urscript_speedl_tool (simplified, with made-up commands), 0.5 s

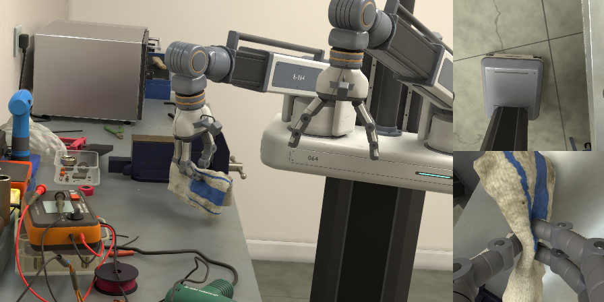R -18 454 1508, 16 97 17, -68 23 -69, 1, tips 0 -10 146, 12 8 147, -12 8 146. L 231 333 1349, 0 100 0, -98 0 19, 126, tips 0 75 145, 12 -74 147, -12 -74 147. Camera 1456, 2 26 97, 100 -9 0

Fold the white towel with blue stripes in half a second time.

right: speedl(in_tool([0.001, 0.025, 0.019, 0.00, 0.00, 0.00]), a=5)
right: rq_move(255)
right: set_thumb([0.000, 0.000, 0.000])
right: set_index([0.000, 0.000, 0.000])
right: set_middle([0.000, 0.000, 0.000])
left: speedl(in_tool([0.000, 0.000, 0.000, 0.00, 0.00, 0.00]), a=5)
left: rq_move(0)
left: set_thumb([0.000, 0.000, 0.000])
left: set_index([0.000, 0.000, 0.000])
left: set_middle([0.000, 0.000, 0.000])
